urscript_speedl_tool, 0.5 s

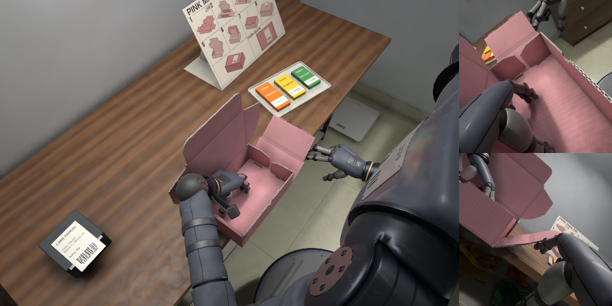R 247 846 524, -57 74 35, -63 -67 38, 95, tips 15 -8 124, 24 102 126, 6 102 125, -9 41 66, -21 39 60. L -1 850 414, 9 99 -5, -62 2 -79, 82, tips 15 2 125, 24 -94 125, 6 -95 125, -10 -40 66, -21 -39 59. Base. Camera 1648, -1 83 56, 100 2 0

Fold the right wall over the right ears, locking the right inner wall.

speedl(in_tool([0.006, 0.091, -0.086, 0.48, 0.22, -0.34]), a=5) # right
rq_move(1) # right
set_thumb([0.000, 0.000, 0.000]) # right
set_index([0.000, 0.000, 0.000]) # right
set_middle([0.000, -0.003, 0.000]) # right
set_ring([0.000, 0.000, 0.000]) # right
set_little([0.000, 0.000, 0.000]) # right
speedl(in_tool([0.000, 0.000, 0.000, 0.00, 0.00, 0.00]), a=5) # left
rq_move(80) # left
set_thumb([0.000, 0.006, -0.001]) # left
set_index([0.000, -0.002, 0.000]) # left
set_middle([0.001, -0.003, 0.001]) # left
set_ring([0.000, 0.000, -0.007]) # left
set_little([0.002, -0.001, -0.005]) # left
set_base([0.000, 0.000, 0.000])
